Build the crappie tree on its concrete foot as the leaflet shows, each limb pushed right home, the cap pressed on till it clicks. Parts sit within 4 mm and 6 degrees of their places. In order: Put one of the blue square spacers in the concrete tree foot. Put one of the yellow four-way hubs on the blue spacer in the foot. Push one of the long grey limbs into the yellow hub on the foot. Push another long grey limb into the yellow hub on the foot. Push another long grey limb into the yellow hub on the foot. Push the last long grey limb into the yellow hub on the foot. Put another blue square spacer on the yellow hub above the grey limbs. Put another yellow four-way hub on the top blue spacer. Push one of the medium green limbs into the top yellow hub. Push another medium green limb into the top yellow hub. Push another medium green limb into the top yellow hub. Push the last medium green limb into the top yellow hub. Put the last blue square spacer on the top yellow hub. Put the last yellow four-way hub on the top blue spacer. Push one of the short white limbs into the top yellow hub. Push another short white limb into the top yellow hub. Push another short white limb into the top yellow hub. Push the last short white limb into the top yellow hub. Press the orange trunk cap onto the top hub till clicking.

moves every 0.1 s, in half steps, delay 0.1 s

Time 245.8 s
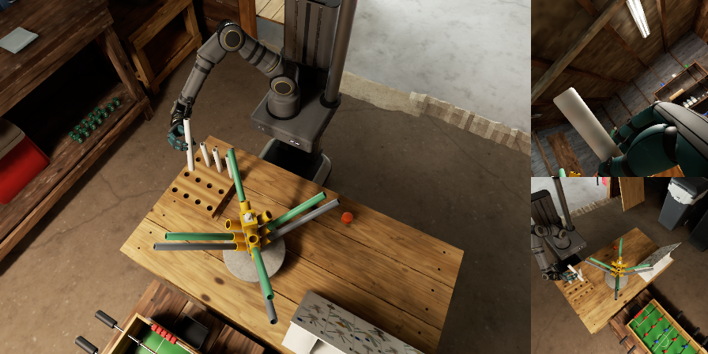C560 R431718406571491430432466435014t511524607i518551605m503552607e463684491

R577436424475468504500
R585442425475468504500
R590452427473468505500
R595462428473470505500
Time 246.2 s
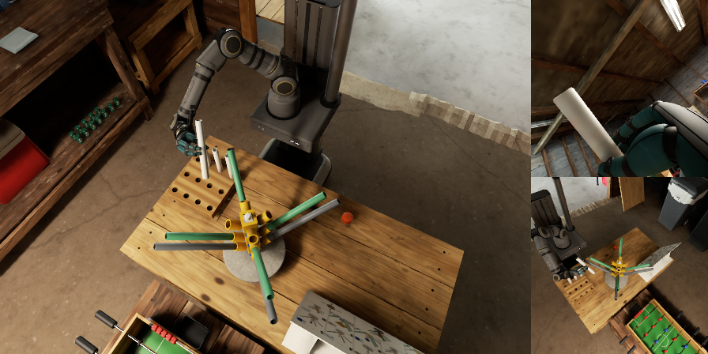C560 R445705393584484448447453429014t511524607i518551605m503552607e462686484

R598474434472470503500
R598486441472472503500
R584500453477476503500
R567506464483482502500
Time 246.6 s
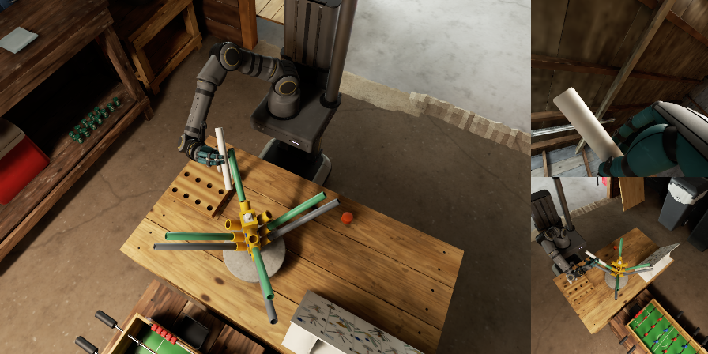C560 R465700380593479471464438430014t511524607i518551605m503552607e460691474

R540506481489488501500
R519504492
hold
hold
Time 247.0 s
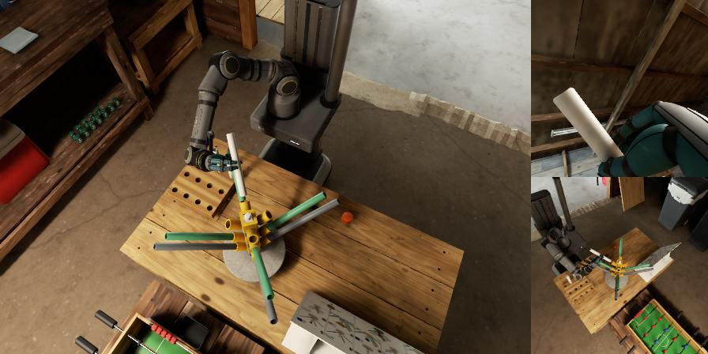C560 R472701377595478479470433432014t511524607i518551605m503552607e459695468

hold
R499502494503502501500
R498506488505502502500
R499508485
R501508488
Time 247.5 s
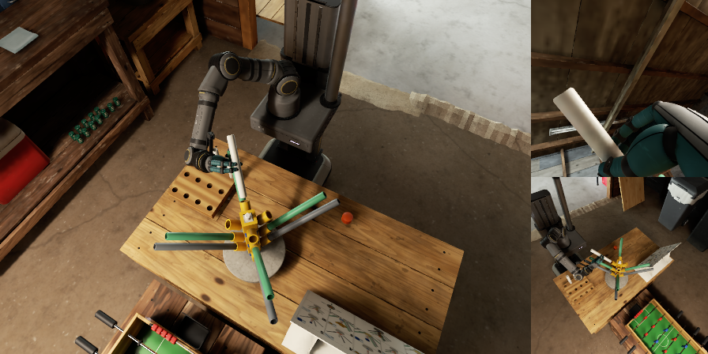C560 R472701376595479478469434431014t511524607i518551605m503552607e460695467

R502506490
R502506492
R502508490
R502508490
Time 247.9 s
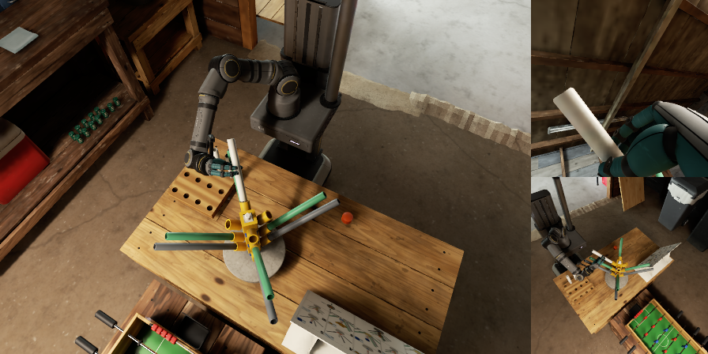C560 R472703373595479478469435431014t511524607i518551605m503552607e459697466

hold
hold
hold
R503506494
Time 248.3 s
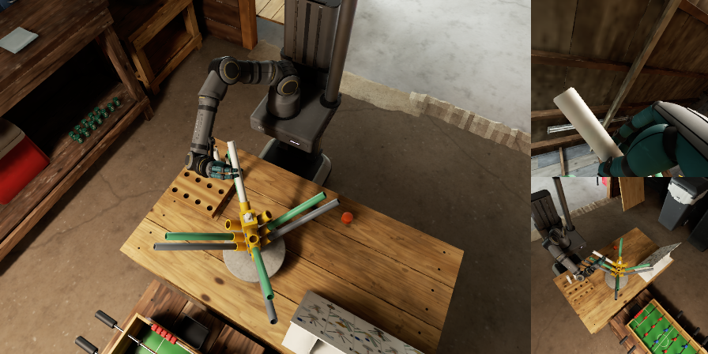C560 R472704372595479478469435431014t511524607i518551605m503552607e459698465

R504512486
R505518479
R504518478e494526485
R505518479
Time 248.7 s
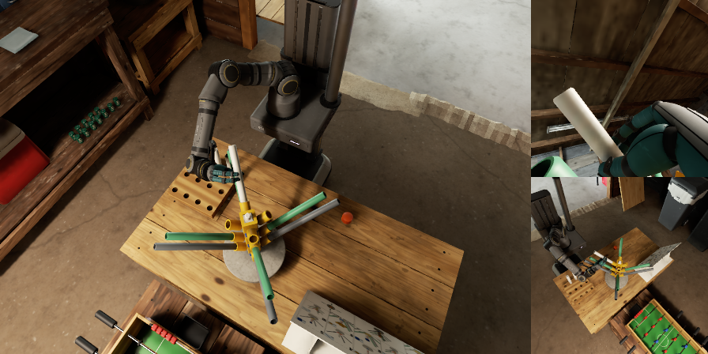C560 R473706370595479478469435431014t511524607i518551605m503552607e459700463

R504516482
R504510486
R502508490
R502504495
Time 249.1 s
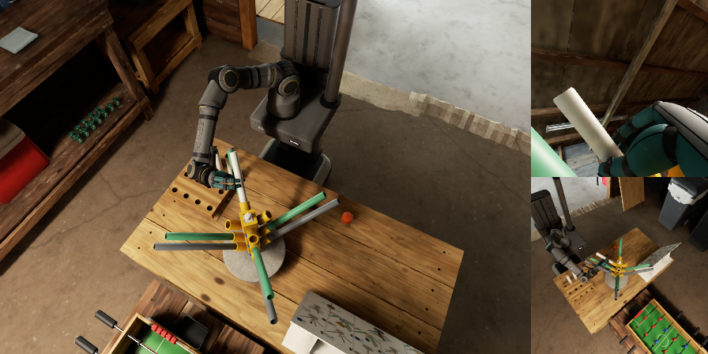C560 R474709367595479478469435431014t511524607i518551605m503552607e458704460

hold
hold
Rt495487498i500508500m500510500
Ri499507500m500508499
Rt497486498i498507499
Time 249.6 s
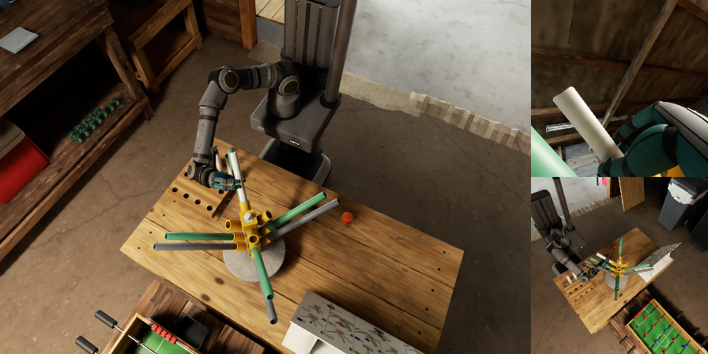C560 R474709366595479478469435431019t510521606i518553605m503554606e458704460

Rt498485497i499509499m500510499
Rt499496499i501509500m500506500
Rt499502499i501506501
Rt500507500i501502501m501500500
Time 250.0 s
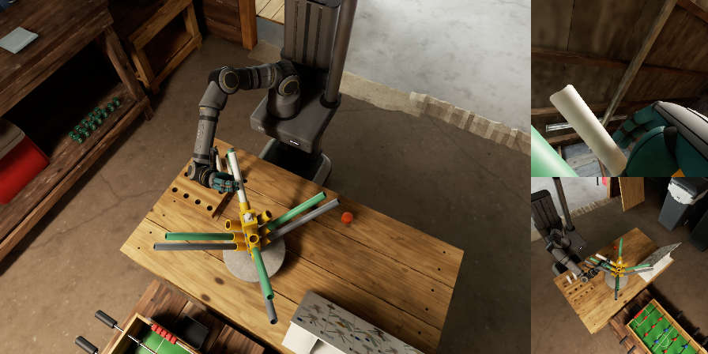C560 R474710366595479478469435431044t507507604i517564605m503564606e458704460

Rt500506500
Rt500504500
hold
hold
R476504506t500501500
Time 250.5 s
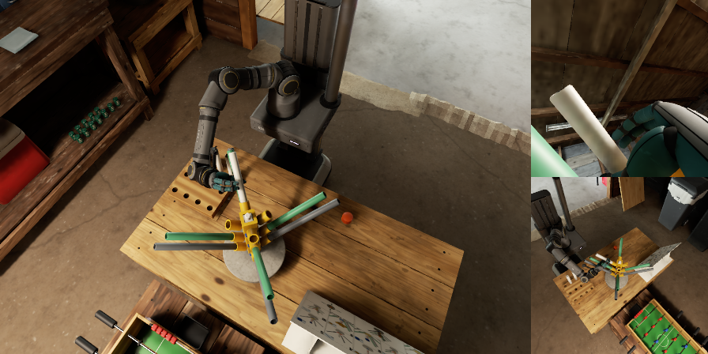C560 R474710366595479478469435431037t507514604i517564605m504564606e458704460

R452510512
R431512523508502498500
R423510534516506496500
R415508553527512495500
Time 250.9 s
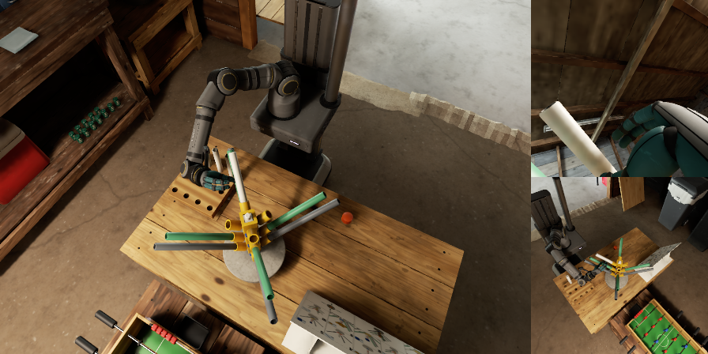C560 R466711369595479476469437429036t507515604i517564605m504564606e457706460

R408510570534516495500
R407512584535518497500
R411516593534518500500
R417522599531518504500e507456571
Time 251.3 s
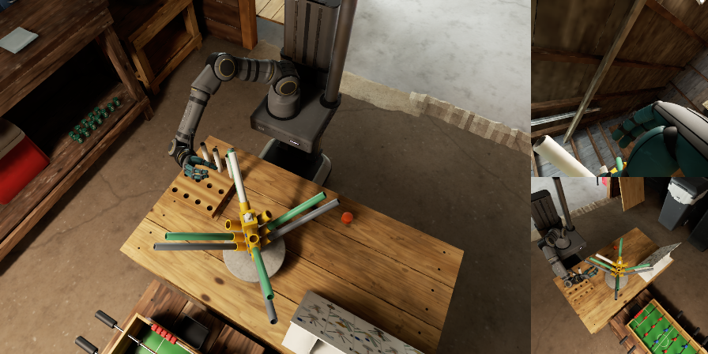C560 R449713381591483463459453422036t507515604i517564605m504564606e456699471

R422526601531518506500e511462567
R429532604528518510500
R434538606527518513500
R441544606526518515500
